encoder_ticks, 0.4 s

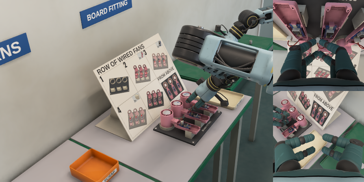R joints 109 94 -121 132 -97 37 -93, 452 -248 167, 54 46 -71, 65 -76 0, 16, tips 19 -16 109, 19 16 109, -19 16 109, -19 -16 109. L joints 104 6 -126 114 -134 65 -148, 447 -21 76, 61 -9 -79, 9 99 -4, 4, tips 19 8 129, 19 -12 131, -19 -4 129, -19 4 129. Torso joints 694. Base. Camera 62 960 752, 47 -72 -50, -86 -51 -8
3288,3122,676,3548,945,2474,986,16,19,-16,109,19,16,109,-19,16,109,-19,-16,109,3230,2118,614,3349,528,2787,370,4,19,8,129,19,-12,131,-19,-4,129,-19,4,129,694,0,0,2048

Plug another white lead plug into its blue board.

3288,3122,676,3547,946,2474,985,15,19,-16,109,19,16,109,-19,16,108,-19,-16,109,3250,2187,585,3408,482,2740,360,0,19,-23,106,19,37,84,-19,38,86,-19,-38,86,694,0,0,2048
